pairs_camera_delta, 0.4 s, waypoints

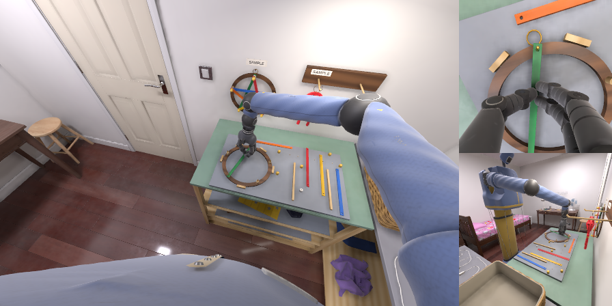R 100 -4 1069, 0 63 78, 83 43 -35, 0, tips 0 -8 175, 15 9 177, -15 9 177. Base. Camera 887, 0 -62 -78

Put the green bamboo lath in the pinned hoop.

position x=+0 y=-1 z=-1 rotation rx=+0.5 ry=-0.2 rz=-0.4 grip=+11 thumb thumb_x=+0 thumb_y=-9 thumb_z=+2 index index_x=+0 index_y=+6 index_z=+1 middle middle_x=+0 middle_y=+6 middle_z=+1 | base forward=+0 left=+0 turn_left=+0.0
